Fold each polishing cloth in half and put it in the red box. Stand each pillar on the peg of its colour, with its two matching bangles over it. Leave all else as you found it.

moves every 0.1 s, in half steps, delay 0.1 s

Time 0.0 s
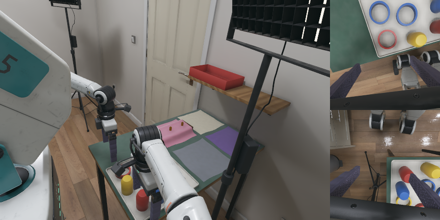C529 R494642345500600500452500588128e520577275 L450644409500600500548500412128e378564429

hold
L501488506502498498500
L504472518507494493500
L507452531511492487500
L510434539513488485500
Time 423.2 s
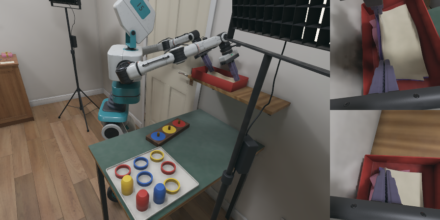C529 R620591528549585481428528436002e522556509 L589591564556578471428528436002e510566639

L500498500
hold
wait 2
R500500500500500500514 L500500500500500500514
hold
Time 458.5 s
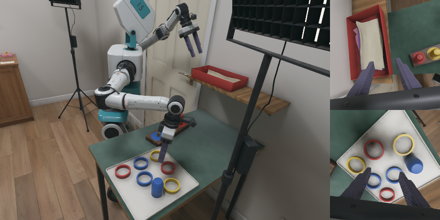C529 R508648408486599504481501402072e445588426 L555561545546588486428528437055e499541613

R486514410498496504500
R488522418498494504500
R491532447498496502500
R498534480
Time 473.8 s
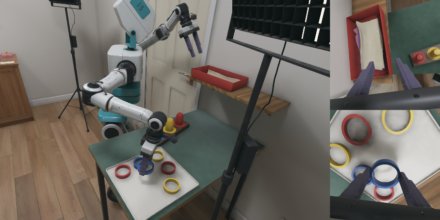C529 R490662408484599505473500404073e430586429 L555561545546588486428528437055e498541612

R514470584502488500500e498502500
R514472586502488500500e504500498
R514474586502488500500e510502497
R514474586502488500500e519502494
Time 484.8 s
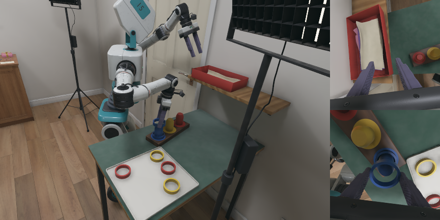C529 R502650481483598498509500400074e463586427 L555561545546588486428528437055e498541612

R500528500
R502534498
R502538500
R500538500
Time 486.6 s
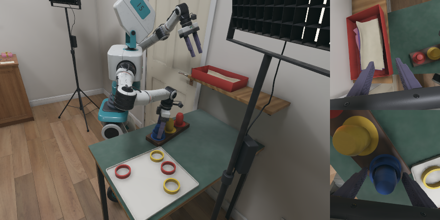C529 R502668481483598498509500400090e465587427 L555561545546588486428528437055e498541612

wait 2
R500478500
R500452500
R500428500
R498416496500502500500
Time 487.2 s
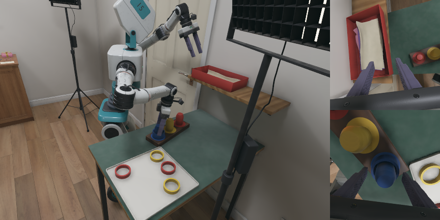C529 R502658481483599498509500400090e463586427 L555561545546588486428528437055e498541612

R500428476500508498500
R501448450501516494500
R499478428501524492500e420498495
R498502413499528490500e411500502
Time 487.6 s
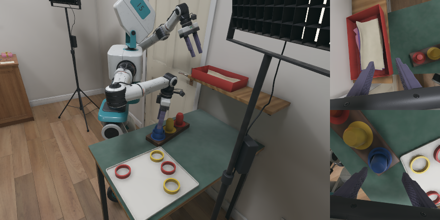C529 R503647474487599500500500400090e456584426 L555561545546588486428528437055e498541612

R501518408499528488500e409502506
R501526408497526488500
R500538414497522490500
R501550422497518492500
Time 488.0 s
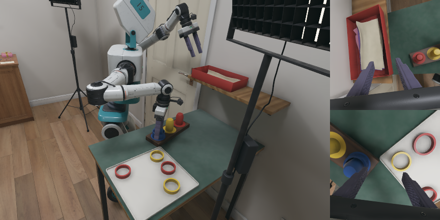C529 R502651454495600502480501402090e436585428 L555561545546588486428528437055e499541613

R502566438497514494500
R500574458497510494500
R498566478e496502502
R501548494e502506498
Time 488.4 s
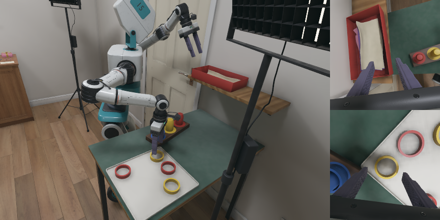C529 R502667442500600500470500405090e430583429 L555561545546588486428528437055e498542612

R502524500
hold
hold
hold
R500508500
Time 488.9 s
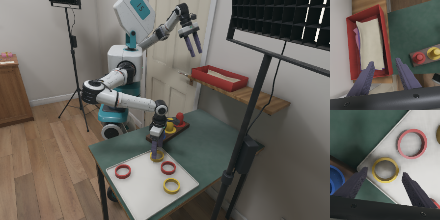C529 R502670442500600500471500404090e431584429 L555561545546588486428528437055e498542612

R500520500
R500530500
R500534500
R500528500
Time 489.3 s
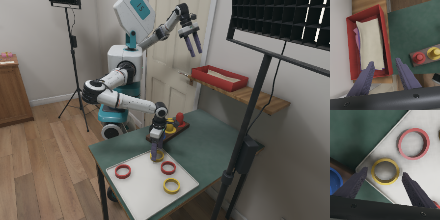C529 R502675442500600500471500404090e433583428 L555561545546588486428528437055e498542612

R500520500
R500510500
hold
hold
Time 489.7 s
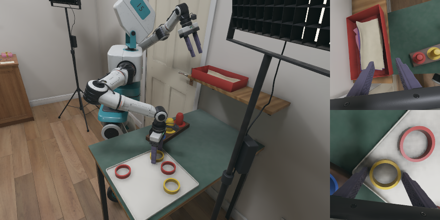C529 R502679441500600500470500404090e434583428 L555561545546588486428528437055e498542612

R500500500500500500491
hold
hold
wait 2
R500500500500500500491
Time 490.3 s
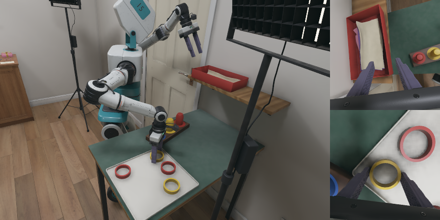C529 R502679442500600500470500404081e434583428 L555561545546588486428528437055e498542612

hold
R500500500500500500491
hold
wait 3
R500478500
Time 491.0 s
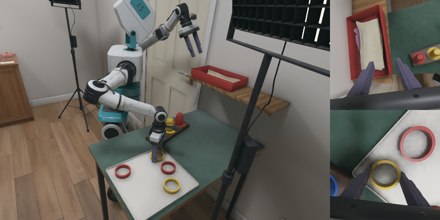C529 R502679442500600500470500404074e434583428 L555561545546588486428528437055e498542612

R500454500
R500432500e475504506
R502420502 Le502496502
R508418517500496500500e494504501
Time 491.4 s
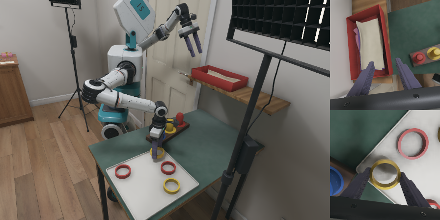C529 R502670441500600500470500404074e431583429 L555561545546588486428528437055e498542612

R519424532500490500500e516506496
R528436547500486502500e539510490
R535448559500482502500
R533460571500482500500
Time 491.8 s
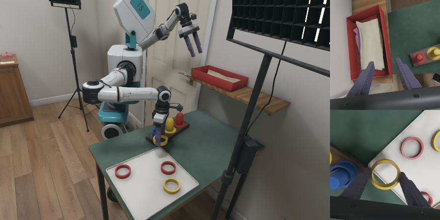C529 R506653448501600500476500403074e433584428 L555561545546588486428528437055e498541612

R531470577502482500500
R527482581502484500500
R520494586500486500500
R516498588500488500500
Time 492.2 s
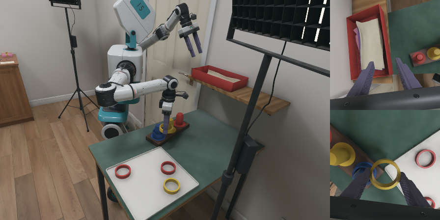C529 R513646466500600499491499400074e452585426 L555561545546588486428528437055e498541612

R516500588502488500500
R516500588502488500500
R516500588502486500500
R516502588502486500500
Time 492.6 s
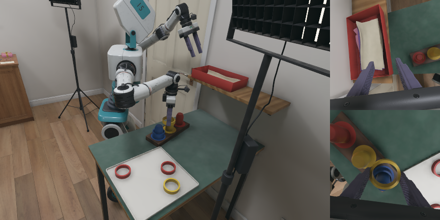C529 R516646483500600499499499400074e467586428 L555561545546588487428528437055e498541612

R514506582502486500500e588502530
R511518555e556500523
R508524527
R501518510
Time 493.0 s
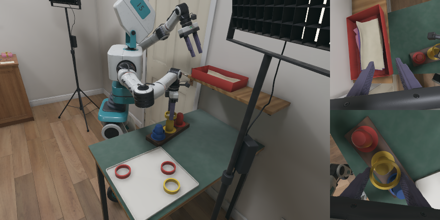C529 R520648500500600499508499400074e485587434 L555561545546588486428528437055e498541613

hold
hold
hold
R500508498
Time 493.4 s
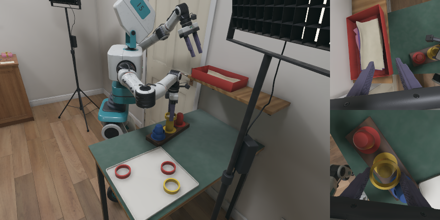C529 R520650501500600500508500400074e485587434 L555561545546588486428528437055e498541613

R500520498
R500530500498498500500
R500538500
R500540500
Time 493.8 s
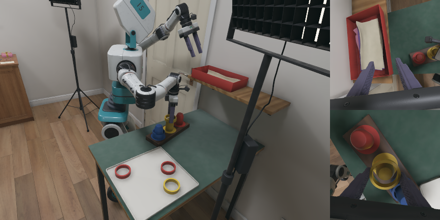C529 R520656501500600499509499400074e486589435 L555561545546588486428528437055e498541613

R500540500
R500540498
R500540500
R500540500
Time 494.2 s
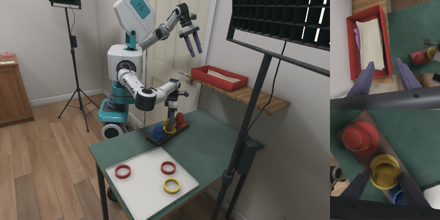C529 R520664501500600499509499400074e486591435 L555561545546588486428528437055e498541613

R500538498
R502530498
R500520500
R500510502
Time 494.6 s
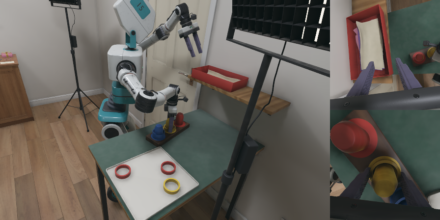C529 R520672501500600499509499400074e486593435 L555561545546588486428528437055e498541613

hold
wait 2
R500500498500500500516
hold
R500500500
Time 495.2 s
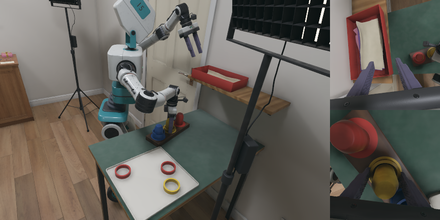C529 R520672501500600499509499400074e486594435 L555561545546588486428528437055e498541613

hold
hold
hold
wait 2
R500478500
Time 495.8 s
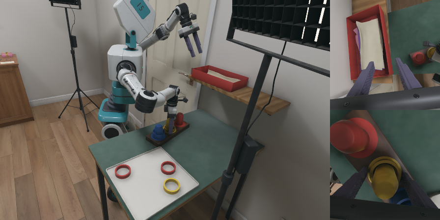C529 R520673501500600499509499400090e486594435 L555561545546588486428528437055e498541613

R500454500
R500430502
R498416500502500500500
R499412494
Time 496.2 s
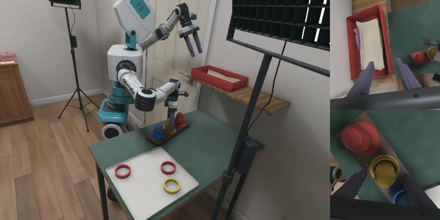C529 R520658501501600500509500400090e485590434 L555561545546588486428528437055e498541613

R500418482
R500446454500506502500
R501476426500512502500
R502494410500512502500
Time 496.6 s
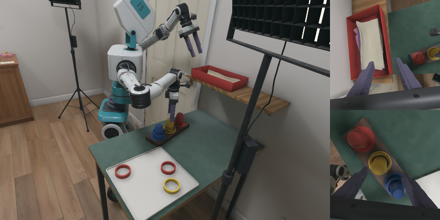C529 R520646491500600501505501400090e476587430 L555561545546588486428528437055e498541613

R503502408500512500500
R503504408498512500500
R503506408498510500500
R503506408498510500500e443498491
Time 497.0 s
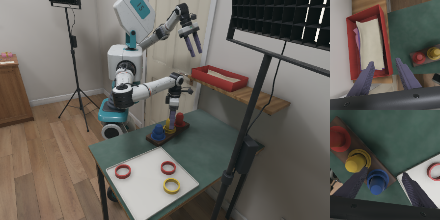C529 R520646474500600501497501400090e463585427 L555561545546588486428528437055e498541613

R503506408498512500500e448500495
R501504408500512500500e456502496
R501504408500510500500
R502506410498510500500
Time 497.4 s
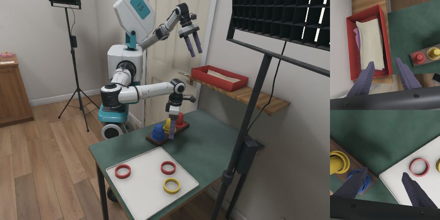C529 R521648453500600501489501401090e451585426 L555561545546588486428528437055e498541612

R502508410498512500500
R502510410498512500500
R501512408498510500500
R500518410498508500500
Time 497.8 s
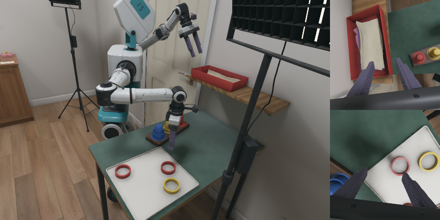C529 R521650433500600501481501402090e446584426 L555561545546588486428528437055e498541613

R502522412498506500500e500506498
R502524412498506500500
R502524412498506498500
R500526412498506500500
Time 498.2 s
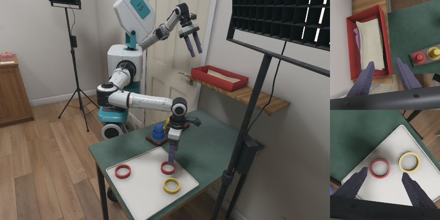C529 R521654414500600501476501403090e447585426 L555561545546588486428528437055e498541613

R500528416498506500500
R503542430498506500500
R501558448498504500500
R503556472
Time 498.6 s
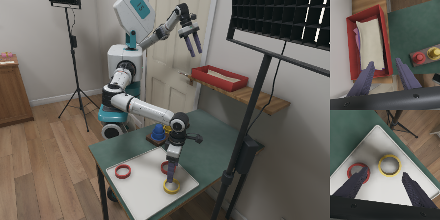C529 R521663397500600501471501404090e452585426 L555561545546588486428528437055e498541613

R501544490
R500524500
hold
hold
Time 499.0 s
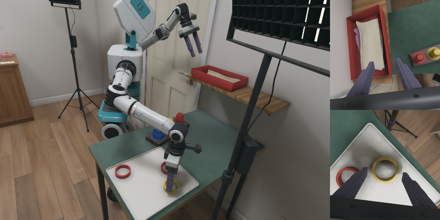C529 R521670394500600500471500404090e455586426 L555561545546588486428528437055e498541613

hold
R502508500
R500520498500502500500
R500530498
R500534500
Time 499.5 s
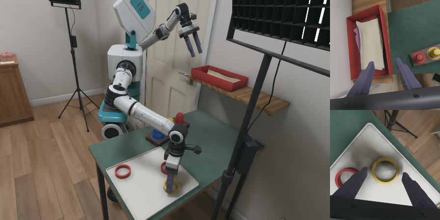C529 R521672394500600500471500404090e456586426 L555561545546588486428528437055e498541613

R500528500
R500518498
R500510500
hold
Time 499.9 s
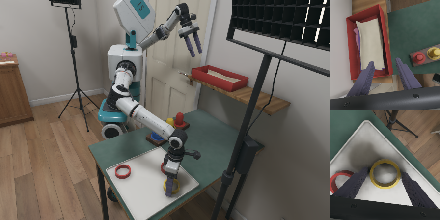C529 R521678394500600500470500404090e458586427 L555561545546588486428528437055e498541613

hold
hold
R500500500500500498491
hold
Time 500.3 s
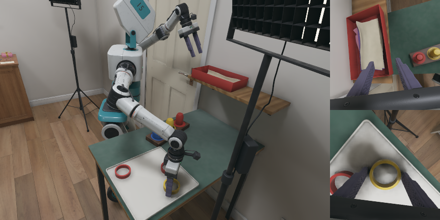C529 R521679394500600500471500404090e458586427 L555561545546588486428528437055e498541613

hold
R500500500500500500491
hold
R500500498500500500491
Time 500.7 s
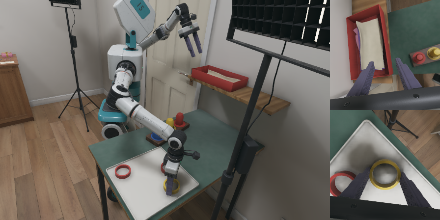C529 R521679394501600500471500404074e458586427 L555561545546588486428528437055e498541613

hold
hold
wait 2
R500478502
R500452504
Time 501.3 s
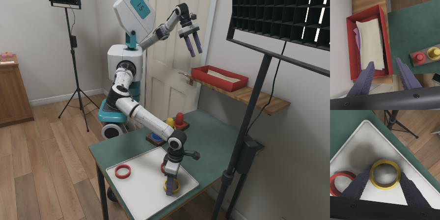C529 R521679394501600500471500404074e458586427 L555561545546588486428528437055e498541613

R499432514500500502500
R499426532500498502500e472498497
R499442558500496502500e468502497
R499460578500494502500
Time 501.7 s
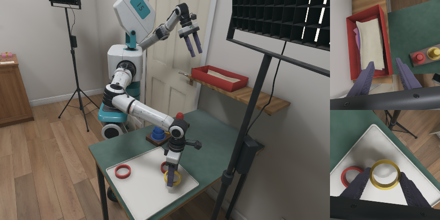C529 R521666398500600500471500404074e452585426 L555561545546588486428528437055e498541612

R500472588500494502500
R499474592502494500500
R499476592502494500500
R497476592502494500500
